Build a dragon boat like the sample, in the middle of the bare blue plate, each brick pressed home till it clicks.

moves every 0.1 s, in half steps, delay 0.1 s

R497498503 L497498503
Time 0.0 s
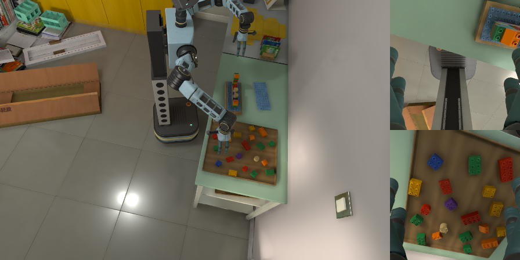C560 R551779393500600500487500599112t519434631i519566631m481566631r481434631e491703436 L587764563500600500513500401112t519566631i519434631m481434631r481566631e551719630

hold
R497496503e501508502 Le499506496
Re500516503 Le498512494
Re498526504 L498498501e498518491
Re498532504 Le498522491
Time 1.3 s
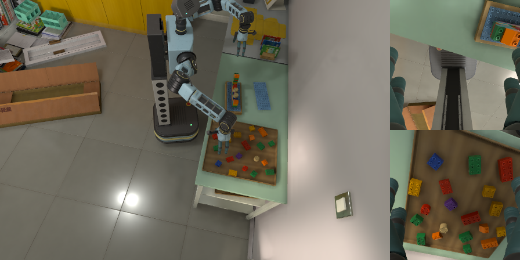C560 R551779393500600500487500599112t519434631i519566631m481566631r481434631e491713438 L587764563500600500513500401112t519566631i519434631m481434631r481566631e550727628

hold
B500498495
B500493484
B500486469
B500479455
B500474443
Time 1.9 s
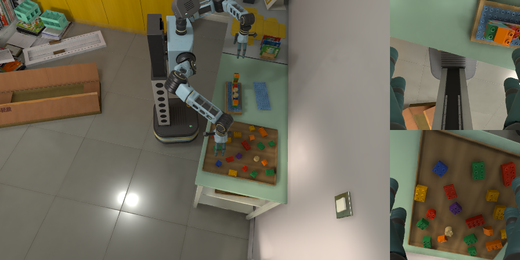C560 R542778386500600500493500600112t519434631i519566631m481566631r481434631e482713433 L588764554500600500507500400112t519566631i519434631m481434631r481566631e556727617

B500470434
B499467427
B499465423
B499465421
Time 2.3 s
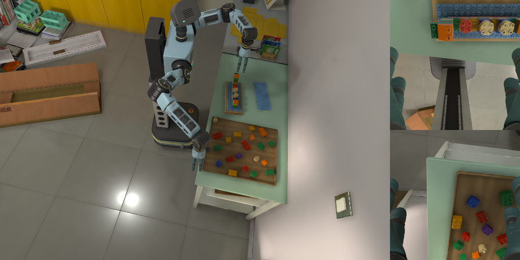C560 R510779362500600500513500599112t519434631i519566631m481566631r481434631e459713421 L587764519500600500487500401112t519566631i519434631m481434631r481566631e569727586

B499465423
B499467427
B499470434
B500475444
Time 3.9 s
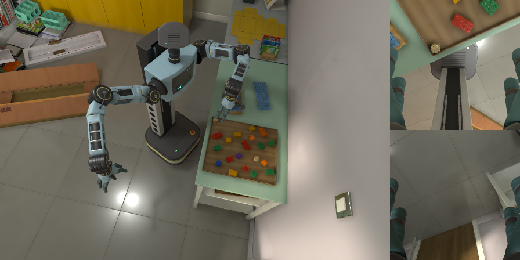C560 R405779336500600500565500576112t519434631i519566631m481566631r481434631e396713412 L555764425500600500435500424112t519566631i519434631m481434631r481566631e578727491

B520470422
B519471425
B517474431
B515477440
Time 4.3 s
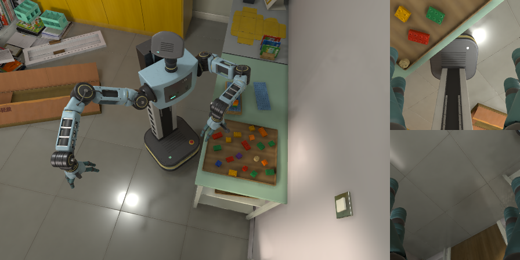C560 R369779341500600500580500560112t519434631i519566631m481566631r481434631e376713417 L534764394500600501420500440112t519566631i519434631m481434631r481566631e572727455

B513481450
B510486463
B506492477
hold
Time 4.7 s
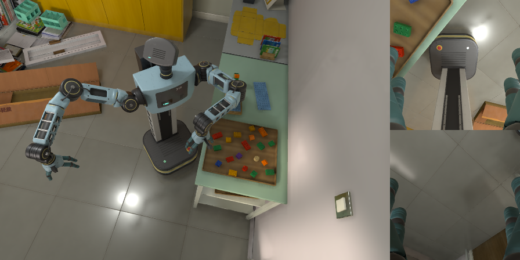C560 R347779347500600500587500549112t519434631i519566631m481566631r481434631e367712422 L519764378500600500413501451112t519566631i519434631m481434631r481566631e565727436

hold
hold
hold
hold
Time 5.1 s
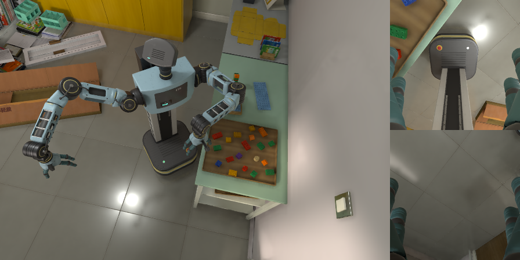C560 R347778348500600500588500548112t519434631i519566631m481566631r481434631e367713421 L518764378500600500412500452112t519566631i519434631m481434631r481566631e565727436

hold
hold
hold
E502500
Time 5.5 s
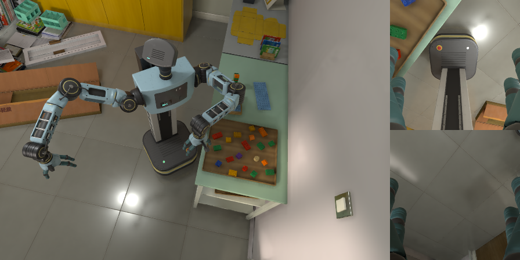C560 R346779348500600500588500548112t519434631i519566631m481566631r481434631e367713421 L518764378500600500412500452112t519566631i519434631m481434631r481566631e565727436

E514500
E537500
E566501
E596501
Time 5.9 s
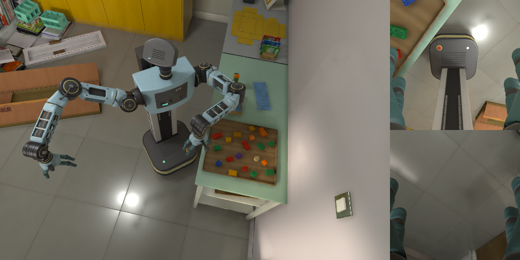C560 R346779348500600500588500548112t519434631i519566631m481566631r481434631e367713421 L518764378500600500412500452112t519566631i519434631m481434631r481566631e565727436

E623501
E646501
E662501
E671501
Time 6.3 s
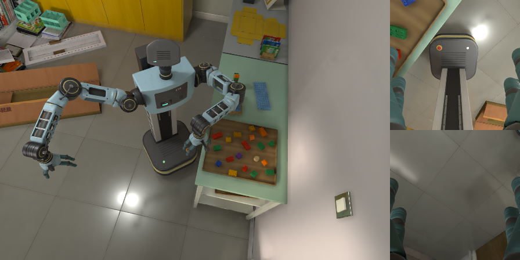C560 R347779348500600500588500548112t519434631i519566631m481566631r481434631e367713421 L518764378500600500412500452112t519566631i519434631m481434631r481566631e565727436

E672501
E667501
E654501
E635501
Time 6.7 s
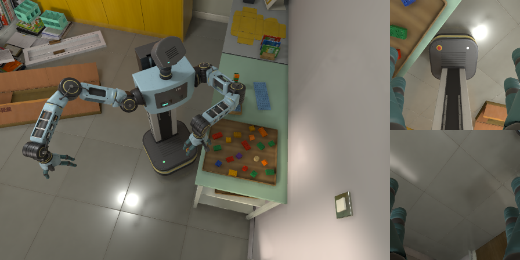C560 R347779348500600500588500548112t519434631i519566631m481566631r481434631e367713421 L518764378500600500412500452112t519566631i519434631m481434631r481566631e565727436

E609501
E579501
E547500
hold
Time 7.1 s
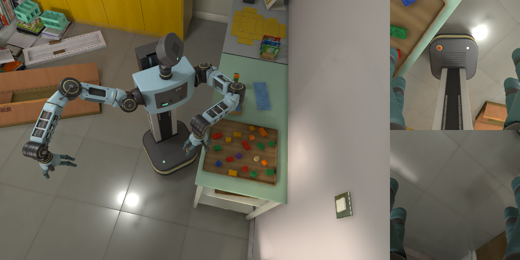C560 R346779348500600500588500548112t519434631i519566631m481566631r481434631e367713421 L518764378500600500412500452112t519566631i519434631m481434631r481566631e565727436

hold
hold
hold
hold
hold
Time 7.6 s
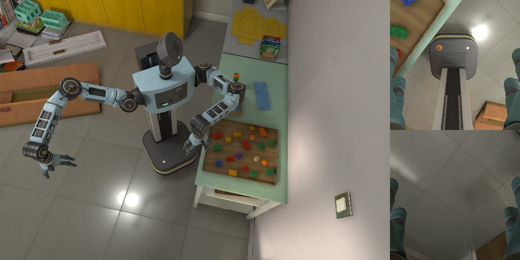C560 R347779348500600500588500548112t519434631i519566631m481566631r481434631e367713421 L518764378500600500412500452112t519566631i519434631m481434631r481566631e565727436

L507508511t500494500i500506500m500506500r500494500
L516516521500496500500t500488500i500512500m500512500r500488500
L527530536500486500500t500488500i500512500m500512500r500488500
L539540549500472500500t500489500i500511500m500511500r500489500
L545546556500462500500t500489500i500511500m500511500r500489500
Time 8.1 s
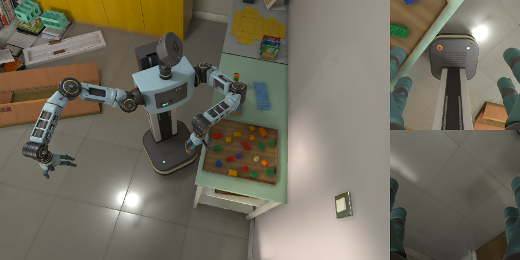C560 R346779348500600500588500548112t519434631i519566631m481566631r481434631e367713421 L521767381500600500414500448092t519554631i519445631m481445631r481555631e570728439

L548550560500454500500t500489500i500511500m500511500r500489500
L548552560500452500500t500489500i500511500m500511500r500489500
L546552560500450500500t500489500i500511500m500511500r500489500
L548552560502452500500t500489500i500511500m500511500r500489500
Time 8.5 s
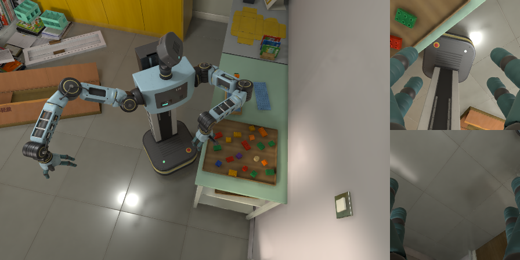C560 R347779348500600500588500548112t519434631i519566631m481566631r481434631e367713421 L528776390500600499430500429067t519541631i519457631m481457631r481543631e580732448

L548552562502452500500t500495500i500511500m500511500r500489500
L548550560502450500500t500495500i500505500m500505500r500495500
L548550560500450500500t500496500i500505500m500505500r500495500
L548552560500450500500t500493498i500508498m500508498r500492498
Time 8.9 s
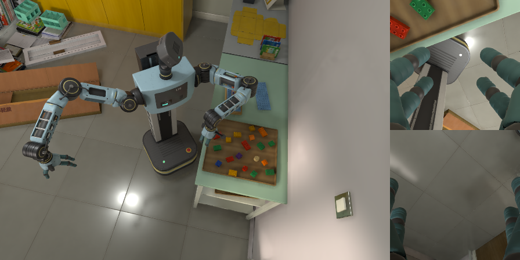C560 R347779348500600500588500548112t519434631i519566631m481566631r481434631e367713421 L537785401500600500456500410047t519531631i519468632m481468632r481532632e587736458

L548552560500452500500t500498500i500503500m500503500r500497500
L548552560502452500500r500499500
L548550560502452500500
L546552560502450500500t500501500i500499500m500499500
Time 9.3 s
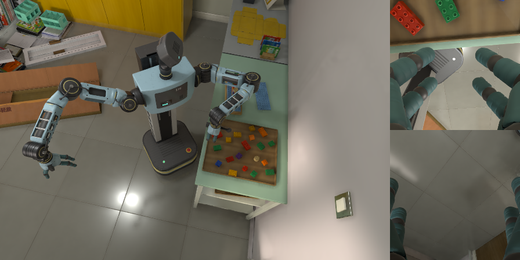C560 R347779348500600500588500548112t519434631i519566631m481566631r481434631e367713421 L544793409500600500478500402042t519529631i519471631m481471631r481529631e593740470

L548552560500450500500
L548552560500450500500
L548550560500450500500
L548550560500450500500
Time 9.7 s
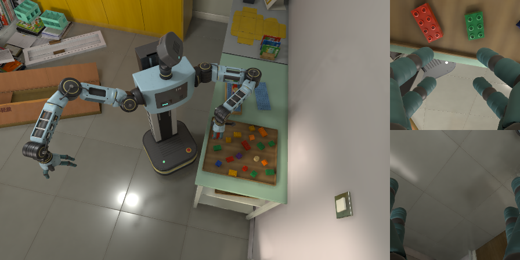C560 R347779348500600500588500548112t519434631i519566631m481566631r481434631e367713421 L551801418500600499507499400043t519530631i519470631m481470631r481529631e596745483

L546552560500452500500
L543550558500456500500
L541546555502464500500
L534536543502476500500
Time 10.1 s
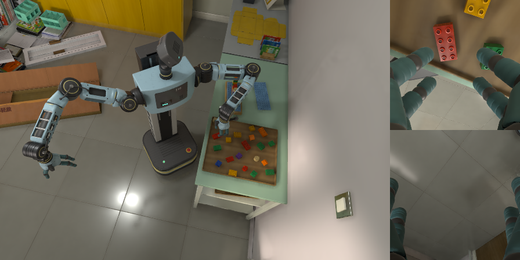C560 R347779348500600500588500548112t519434631i519566631m481566631r481434631e367713421 L559810428500600499533499406043t519530631i519470631m481470631r481529631e596748496

L525526532502486500500
hold
hold
hold
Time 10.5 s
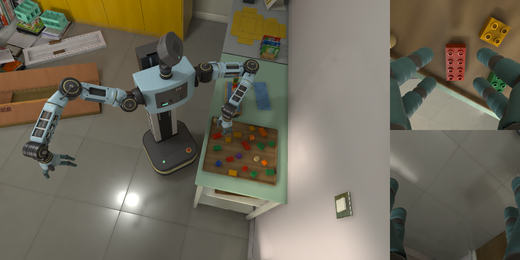C560 R347779348500600500588500548112t519434631i519566631m481566631r481434631e367713421 L562814432499600500541500409043t519530631i519470631m481470631r481529631e595749501

hold
hold
hold
L502500504
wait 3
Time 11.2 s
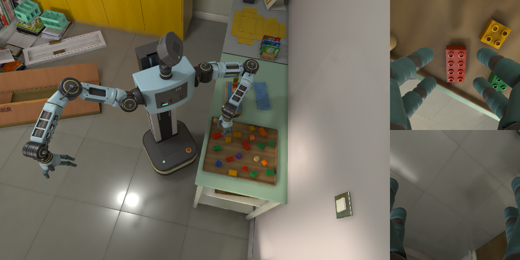C560 R347779348500600500588500548112t519434631i519566631m481566631r481434631e367713421 L563814433500600500541500409043t519530631i519470631m481470631r481529631e595749501

L492508499
L481518494
L469536487498500498500e507502461
L462552483
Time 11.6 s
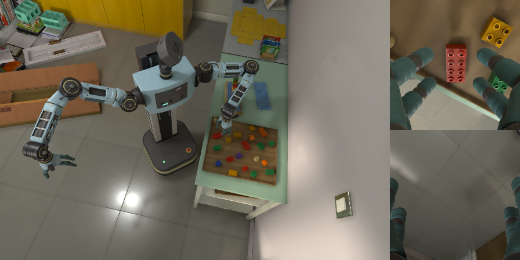C560 R347779348500600500588500548112t519434631i519566631m481566631r481434631e367713421 L560818431500600500541500409043t519530631i519470631m481470631r481529631e596750498

L467562485
L477564490t500494500i500506500m500506500r500494500
L488554497t500497499i500504499m500504499r500496499
L494540501t500489497i500518495m500518495r500482495
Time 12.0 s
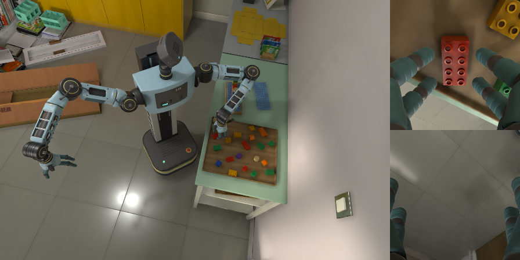C560 R347779348500600500588500548112t519434631i519566631m481566631r481434631e367713421 L556827429501600500541500409036t519526631i519474631m481474631r481526631e596752491

L498522502t500495500i500505500m500505500r500495500
Li500503501m500503501r500501501
Lt500495499i500509498m500510498r500489498
Lt500484494i500526489m500526489r500473489
